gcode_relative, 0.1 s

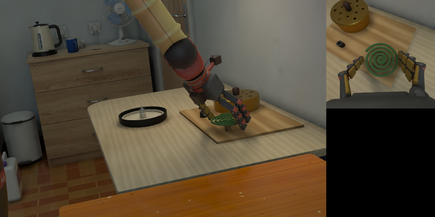R 775 254 42, 47 37 -80, 62 -78 0, 109. Camera 505 -918 417, 7 96 -26, 99 -11 -11

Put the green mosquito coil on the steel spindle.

G91 G1 X0.1 Y0.2 Z5.3 A0.0 B0.0 C0.0 S104.5
